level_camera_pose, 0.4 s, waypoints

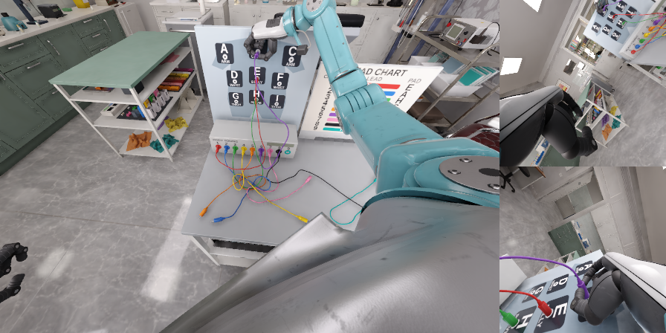R 22 220 654, -26 86 44, -93 -34 11, 1, tips 20 35 106, 19 58 107, 7 45 63. L -488 416 53, -25 83 49, -3 50 -86, 13, tips 18 -27 107, 17 -67 108, 7 -43 74. Base. Head -33 52. Camera 598, 0 79 62, 100 0 0
R505555413474586544407466511001t500500500i500500500m500500500 L378604263475583549497550414013t500500500i500500500m500500500 B500500500 E500500

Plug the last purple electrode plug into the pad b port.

R506555410472587540406466509000t498511495i503487491m500501499 L378604264475583549497550414012
